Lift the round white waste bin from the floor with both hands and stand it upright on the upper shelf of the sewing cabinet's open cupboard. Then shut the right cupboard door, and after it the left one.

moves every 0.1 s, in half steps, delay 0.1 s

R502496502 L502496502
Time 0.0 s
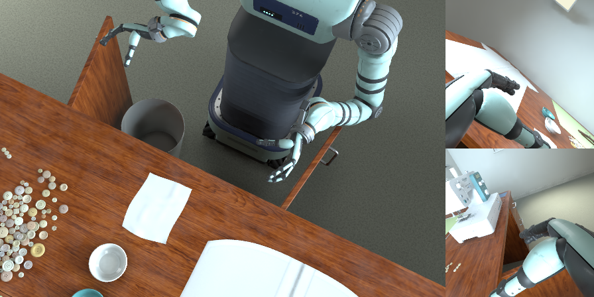C569 R446780424439546435432513573081t513490603i518589604m503590605e458709476 L543789355403502476476503597081t513510603i518411604m503411605e632833417

Lt506497501i500497499m500499500
Lt531478501i501492497m500492499
Lt549452489i503479488m500481496
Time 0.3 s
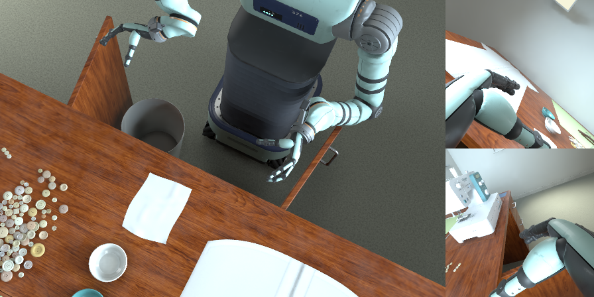C569 R446780424439546435432513573081t513490603i518589604m503590605e458709476 L544789355403502476476503597081t516509604i518410604m503410605e632833417

Lt542431472i504474481m500470487
Lt509425460i504477481m500471483
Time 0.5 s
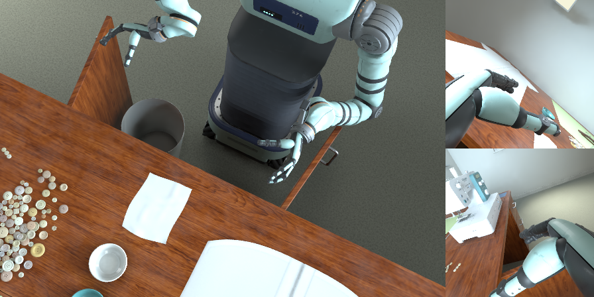C569 R446780424439546435432513573081t513490603i518589604m503590605e458709476 L544789355403502476476503597071t553481601i520397598m503397603e632833417

Lt487445468m500484489
Lt482469480m500492492
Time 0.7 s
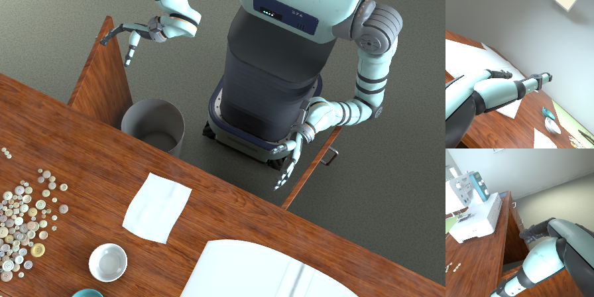C569 R446780424439546435432513573081t513490603i518589604m503590605e458709476 L544789355403502476476503597040t563433575i522384587m503377592e632833417

Lt489488492m500496495
Lt494496498
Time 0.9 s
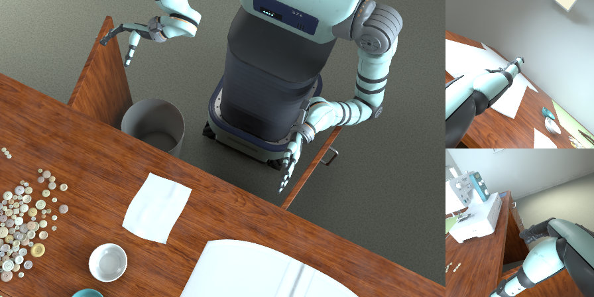C569 R446780424439546435432513573081t513490603i518589604m503590605e458709476 L544789355403502476476503597025t551415563i522382585m503374588e632833417

Rt506503501i500503499m500501500 Lt497499501
Rt531522501i501508497m500508499
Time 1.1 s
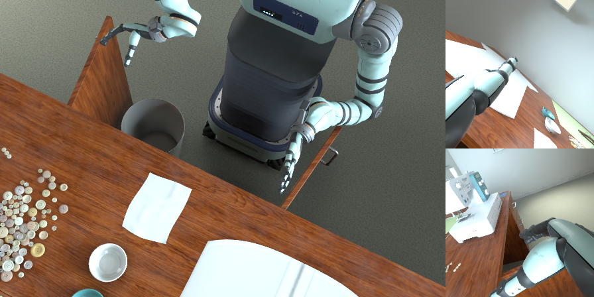C569 R446780424439546435432513573081t513490603i518589604m503590605e458709476 L544789355403502476476503597024t548413562i523382584m503372586e632833417

Rt549548489i503521488m500519496 Lt499500500i500498497
Rt542569472i504526481m500530487
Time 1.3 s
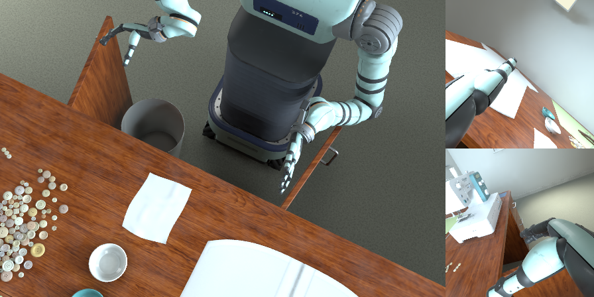C569 R446780424439546435432513573081t532500605i518594602m503595605e458709476 L543789355403502476476503597024t547413563i523382584m503372585e632833417

Rt509575460i504523481m500528483
Rt487555468m500515489
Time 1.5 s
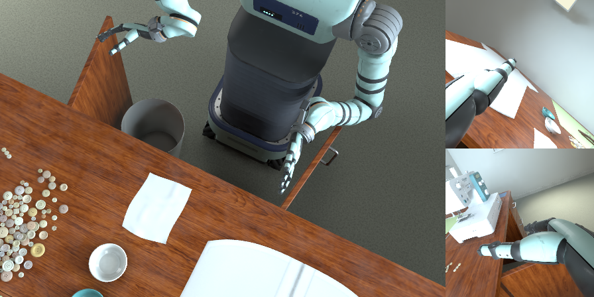C569 R446780424439546435432513573065t561531595i520607594m503609601e458709476 L543789355403502476476503597024t546413563i522382584m503372585e632833417

Rt483531480m500508493
Rm500504496
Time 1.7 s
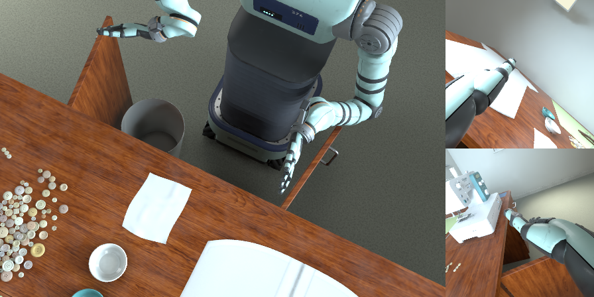C569 R446780424439546435432513573029t556580567i522618585m503624590e458709476 L543789355403502476476503597024t546413563i522382584m503372585e632833417

Rt494504498m500504497
R492504497497498495500m500502498e479518509 L498508512506500499500
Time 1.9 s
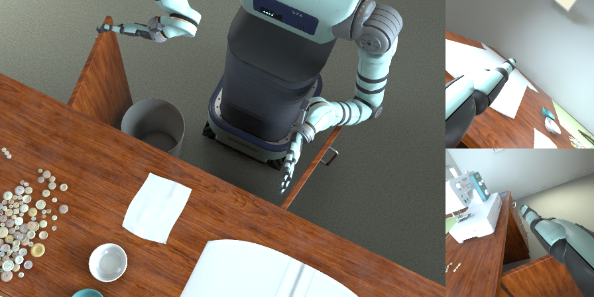C569 R446780424439546435432513573024t550586562i522618584m503627587e458709476 L543789355403502476476503597024t546413563i522382584m503372585e632833417

R481514489492496487500e451546532 L492524527515502496500
R469522488485496478500i500502497m500501498e443560551 L486534542521504495500
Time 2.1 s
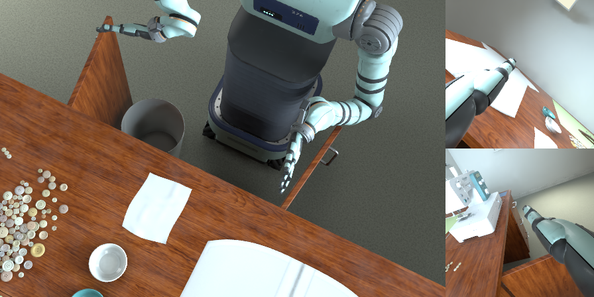C569 R445781423441547434432516572024t547587562i523618584m503628587e453713479 L543791357403504476476500597024t547413563i522382584m503372585e631834420

R463526487482494473500m500502497e447562561 L483542550527504494500
R463528487482494471500m500502497e457558563 L483546552531504492500
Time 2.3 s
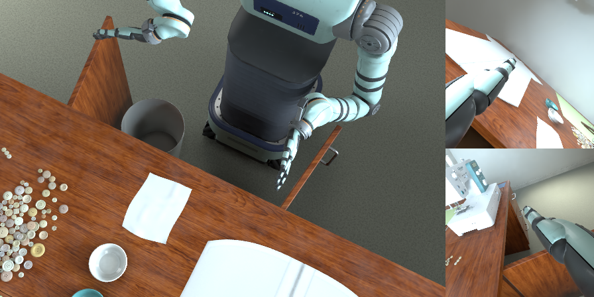C569 R441784421446548431433526570023t547587562i522618584m503627588e447720486 L541795361403508478478492597024t547413563i522382584m503372585e629836424

R467530487482494471500 L485548552531504492500
R473530488480492471500 L485546548531504492500e488504527
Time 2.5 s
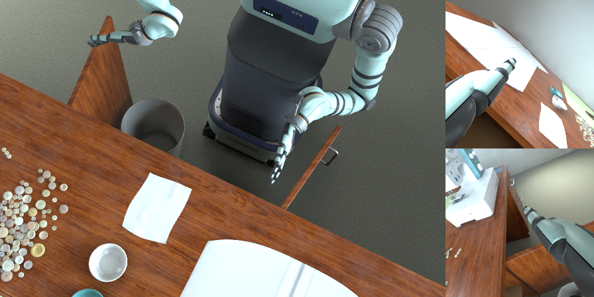C569 R437788419453549426436538566023t547587562i522618584m503627589e443726492 L539801367403513481478480596024t547413563i522382584m503372585e627837430

R477530493480492471500 L485546546531506492500e499500510
R480534495480492473500 L486548544531506494500e504500501
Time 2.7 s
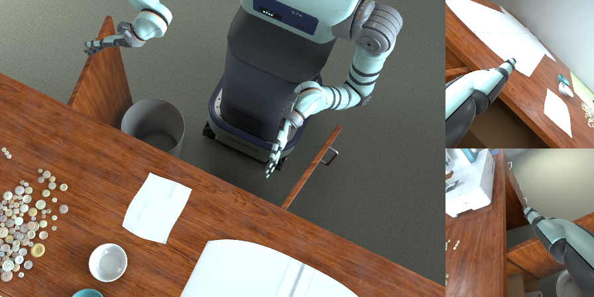C569 R434792418461548422439550561023t547587562i522618584m503626589e441730499 L537807373403518484479470593024t547413563i522382584m503372585e627837431

R484536498480492473500 L486548542533506494500e505500497
R490536501480492471500 L486546541533506494500e497500508
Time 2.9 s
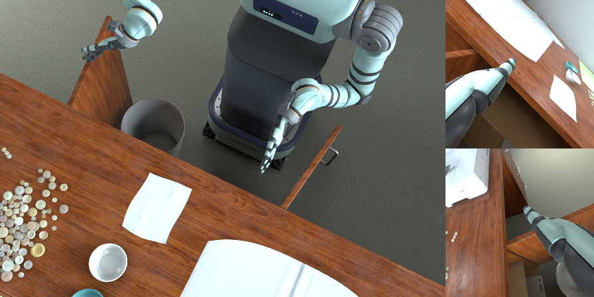C569 R432796417468546417443560556023t547587562i522618584m503626589e440734504 L535812378403521488480459589024t547413563i522382584m503372585e627837432

R495540505480490471500 L489546539531506496500e491502521
R503544508478490473500 L489546537531506496500e491502523
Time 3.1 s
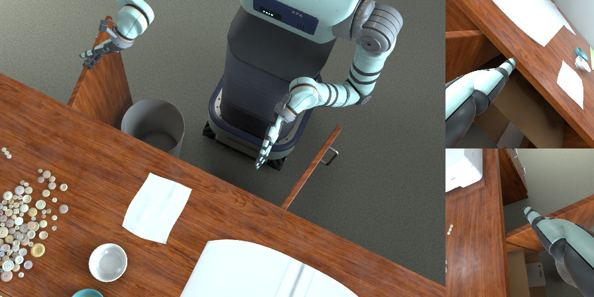C569 R431800417475542413449570549023t547587562i522618584m503626589e440738509 L534818382403524493481448584024t547413563i522381584m503372585e626837434

R508546513478492473500 L489546535531506496500e489502519
R518552517480490473500 L490548531533508498500e494500515
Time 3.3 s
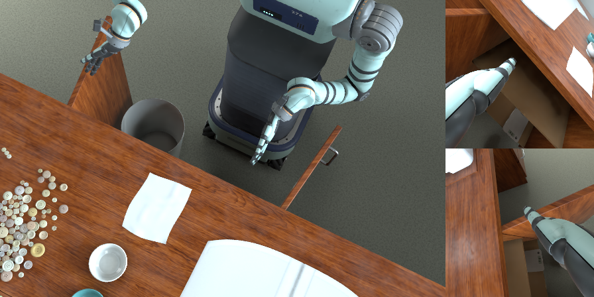C569 R431805418482537409455579541023t547587562i522618584m503626589e440742513 L532823386403525498482439577024t547413563i522381584m503372585e626837437

R528560520480490473500 L488550529533508498500e497500510
R537566525479490475500e500518514 L489550525530508500500
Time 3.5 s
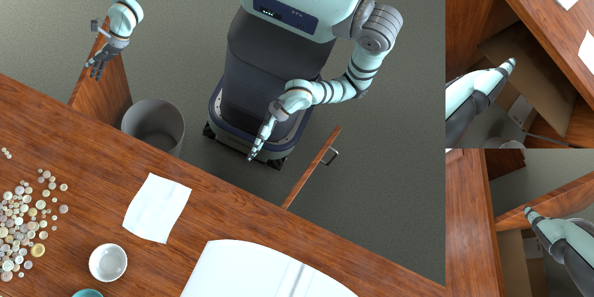C569 R433812419488531406462586533023t547587562i522618584m503626589e440744516 L531829390403526504484430569024t547413563i522381584m503372585e625837438

R546576533481488477500e497528510 L491552523530510502500
R554580534484488482500e495558522 L489556521530510504500
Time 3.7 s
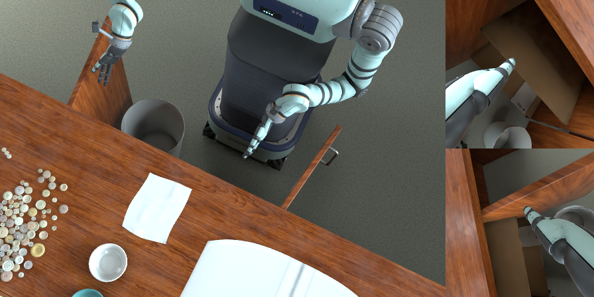C569 R437820422494525403469592525023t547587562i522618584m503626589e440747517 L529835393404524510487422561024t547413563i522381584m503372585e626837438

R560578533488490486500e502594541 L488560516529512506500e520496474
R563578527489490488500 L488570514525516508500e525494463
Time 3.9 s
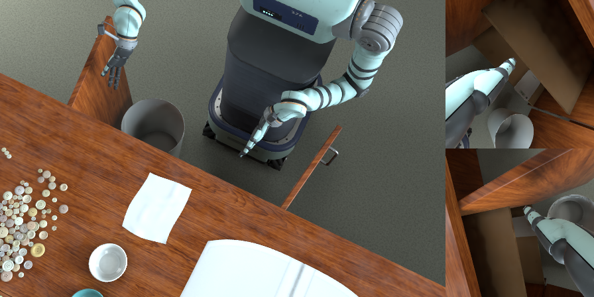C569 R443828426499519402474595519023t547587562i522618584m503626589e440757522 L527842395404521516491415552024t547413563i522381584m503371585e628837437

R561580525493492493500 L486580512520520513500
R558580520496492499500 L484584510512522516500
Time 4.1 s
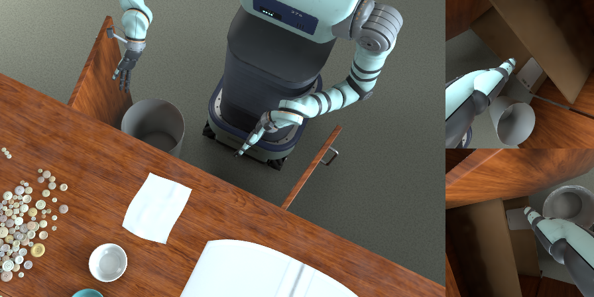C569 R448835428503516401476596515023t547587562i522618584m503626589e441764525 L526848396404517522495412546024t547413563i522381584m503371585e629837435

R556580516500492502500 L483586510501524518500i500499499
R553584511501492504500 L482584514491524519500
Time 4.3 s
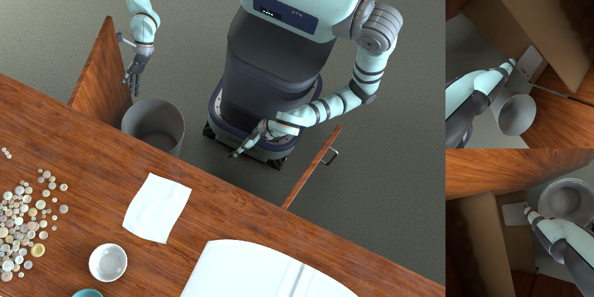C569 R456847430506514401476596512023t547587562i522618584m503626589e447781530 L523859398406508533507409541024t547413563i522381584m503371585e631836429

R550586507503494506500 L481580518484522516500
R546586502505494509500 L483576520480520513500i500499499
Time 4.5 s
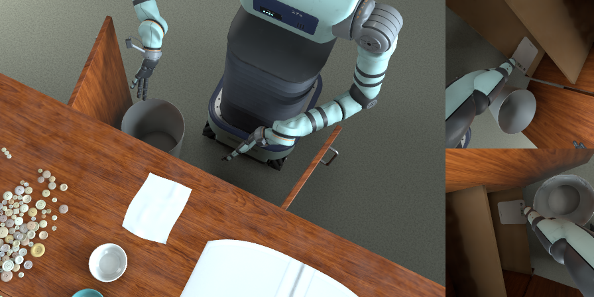C569 R461854431508514401475596512023t547587562i522618584m503626589e449786530 L522866400408503540515411543025t547413563i522381583m503371585e631836427

R543588496507494511500 L483572524476520513500i500499499
R538588489508494513500 L480568528474518513500
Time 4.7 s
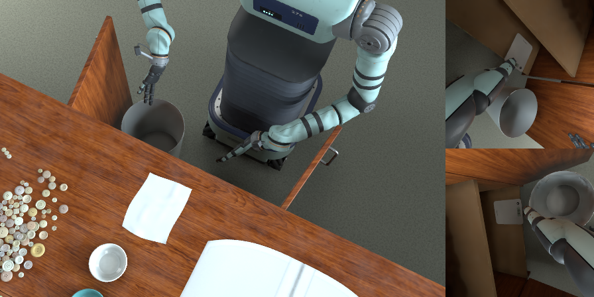C569 R467867431510516402470595513023t547587562i522618584m503626589e456800529 L519877403412501548525416549025t547413563i522380582m503371585e627835422

R532588486510496516500 L480566529474516511500i500499499
R526580485510496516500 L482560528475514507500
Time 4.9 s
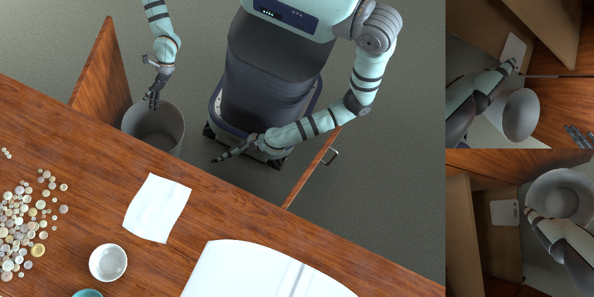C569 R471877430511520403465592515023t547587562i522618584m503626589e461809526 L517885406416502554533423554025t547413563i522380582m503371585e622836422

R520564485510496514500 L484548526479512505500
R512540489 L491528519485508504500
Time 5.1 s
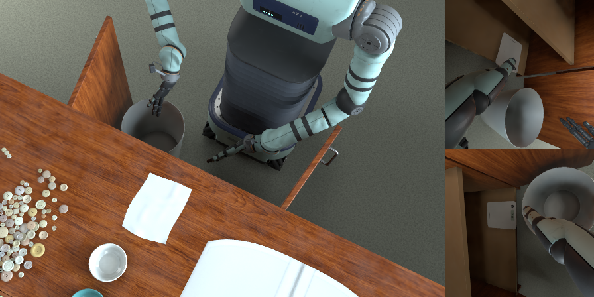C569 R474886428512523403459590517023t547587562i522618584m503626589e464814522 L515891409418505558538429559025t547413563i522379581m503371585e617837425

R505514497504500503500 L497510508494504501500
R502500500
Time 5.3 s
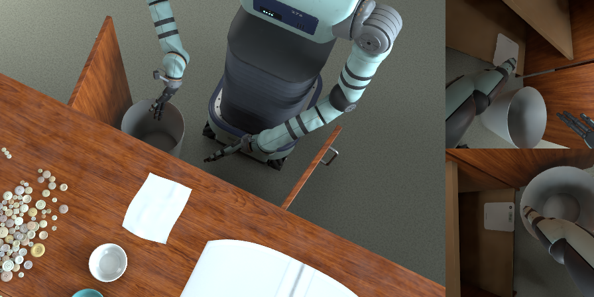C569 R474890427512525404457589518023t547587562i522618584m503626589e465816521 L514894411420506559540432561025t547413563i522379581m503371585e615837426

L502498500
hold
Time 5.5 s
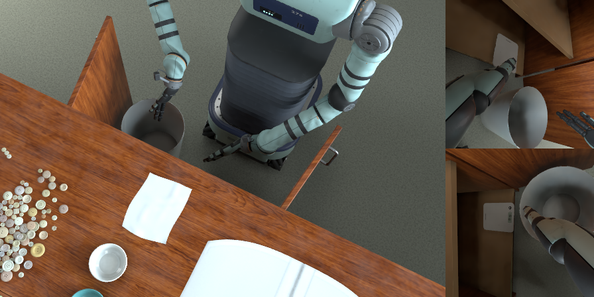C569 R474890427511526404457588519023t547587562i522618584m503626589e465816521 L514894411420506560540431561025t547413563i522379581m503371585e615837426

hold
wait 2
R502494502 L502492500
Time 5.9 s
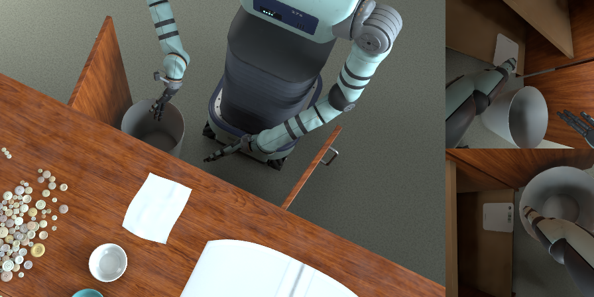C569 R474890427511526404457588519023t547587562i522618584m503626589e465816521 L514894411420506560540431561025t547413563i522379581m503371585e615837426

hold
hold
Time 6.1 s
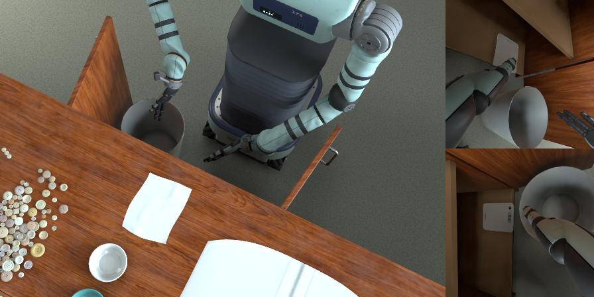C569 R474890427511526404457588519023t547587562i522618584m503626589e464815521 L514894411420506559540431561025t547413563i522379581m503371585e615837426

R500496500
hold
hold
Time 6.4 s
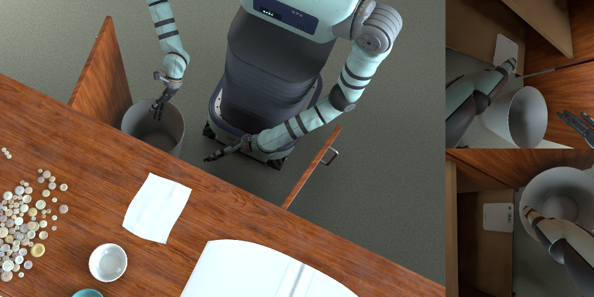C569 R474889427511526404457588519023t547587562i522618584m503626589e464815521 L514894411420506560540431561025t547413563i522379581m503371585e615837426

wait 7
L510498501490500501500
L516498500478502501500
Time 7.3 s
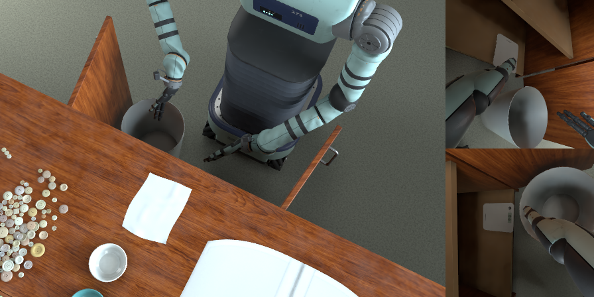C569 R474889427511526404457588519023t547587562i522618584m503626589e464815521 L514894411420507559540432562025t547413563i522379581m503371585e616837426

L520494499471502502500
L522490501472502500500
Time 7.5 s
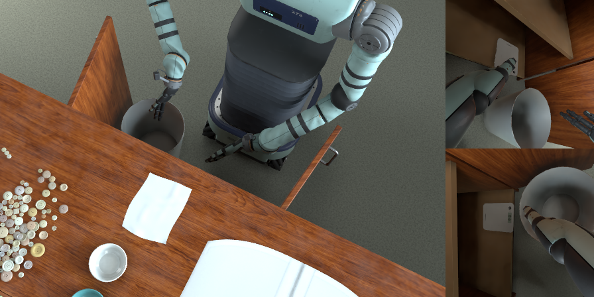C569 R474889427511526404457588519023t547587562i522618584m503626589e464815521 L516894411420513559541439568025t547413563i522379581m503371585e619837428

L522478503477500495500
L520468505485496490500e542496500
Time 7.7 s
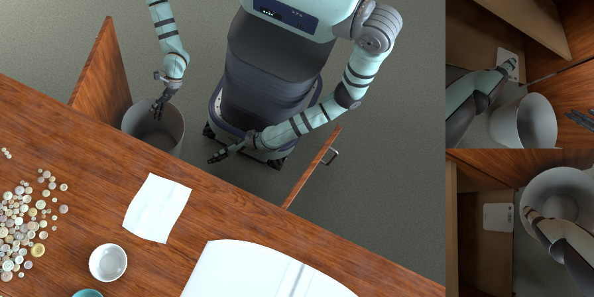C569 R474889427511526404457588519023t547587562i522618584m503626589e464815521 L519893411421520558540446574025t547413563i522379581m503371585e623837428

L514470500502494488500e524498517
L508480497516494486500
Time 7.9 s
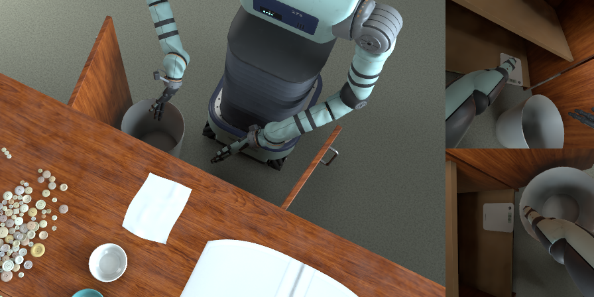C569 R474889427511526404457588519023t547587562i522618584m503626589e464815521 L520890411421525555536447576025t547413563i522379581m503371585e626837430

L505490495524494485500
L503498492526494485500
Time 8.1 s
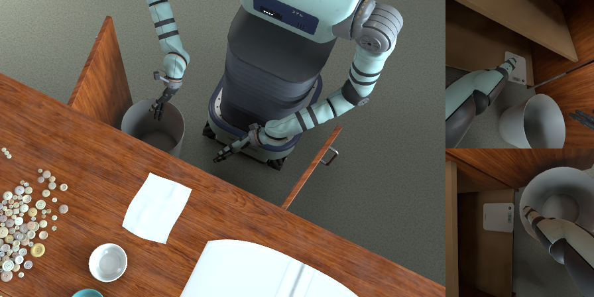C569 R474889427511526404457588519023t547587562i522618584m503626589e464815521 L521889411421525556531439573025t547413563i522379581m503371585e626837432

L503500492524496489500e495500481
L505502495519498493500e497498475
